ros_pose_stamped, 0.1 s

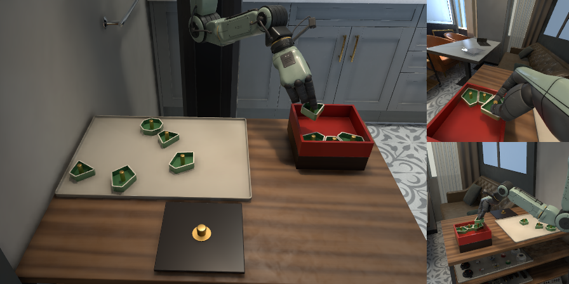R 448 383 168, 2 47 -88, 100 7 6, 0, tips 20 43 148, 22 70 150, 8 54 76, -13 51 68. Camera 1348 238 707, -78 -12 -62, -15 99 0
pose: {position: {x: 0.4480, y: 0.3830, z: 0.1675}, orientation: {x: -0.655, y: -0.715, z: -0.187, w: 0.157}}
gripper: {position: 0.0002}
thumb: {thumb_x: 0.0197, thumb_y: 0.0428, thumb_z: 0.1485}
index: {index_x: 0.0215, index_y: 0.0700, index_z: 0.1502}
middle: {middle_x: 0.0084, middle_y: 0.0542, middle_z: 0.0759}
ring: {ring_x: -0.0135, ring_y: 0.0514, ring_z: 0.0677}

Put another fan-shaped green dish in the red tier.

pose: {position: {x: 0.4447, y: 0.4151, z: 0.1764}, orientation: {x: -0.597, y: -0.765, z: -0.174, w: 0.171}}
gripper: {position: 0.0000}
thumb: {thumb_x: 0.0208, thumb_y: 0.0503, thumb_z: 0.1463}
index: {index_x: 0.0225, index_y: 0.0635, index_z: 0.1482}
middle: {middle_x: 0.0083, middle_y: 0.0533, middle_z: 0.0763}
ring: {ring_x: -0.0134, ring_y: 0.0505, ring_z: 0.0682}
